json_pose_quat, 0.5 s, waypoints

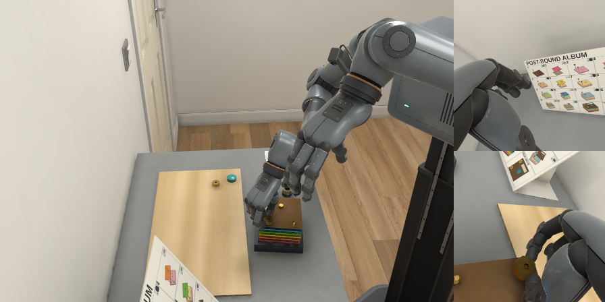R 452 -236 939, 0 2 -100, 99 13 0, 2, tips 13 32 106, 25 59 107, 6 44 65, -13 41 58. L 603 59 1367, 0 0 -100, -100 0 0, 96, tips 17 13 122, 29 -106 123, 6 -107 125, -18 -107 121. Base. Camera 1102 477 1858, -49 -66 -58, -79 61 -3
{"right": {"position": [0.452, -0.236, 0.939], "rotation": [0.009, -0.659, -0.752, -0.007], "gripper": 0.002, "thumb": [0.013, 0.032, 0.106], "index": [0.025, 0.059, 0.107], "middle": [0.006, 0.044, 0.065], "ring": [-0.013, 0.041, 0.058]}, "left": {"position": [0.603, 0.059, 1.367], "rotation": [0.000, -0.707, 0.707, 0.001], "gripper": 0.096, "thumb": [0.017, 0.013, 0.122], "index": [0.029, -0.106, 0.123], "middle": [0.006, -0.107, 0.125], "ring": [-0.018, -0.107, 0.121]}, "base": [0.000, 0.000, 0.000]}

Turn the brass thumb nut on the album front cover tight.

{"right": {"position": [0.450, -0.236, 0.937], "rotation": [0.004, -0.770, -0.638, -0.004], "gripper": 0.000, "thumb": [0.020, 0.053, 0.098], "index": [0.024, 0.039, 0.097], "middle": [0.006, 0.045, 0.064], "ring": [-0.013, 0.043, 0.056]}, "left": {"position": [0.604, 0.060, 1.367]}}
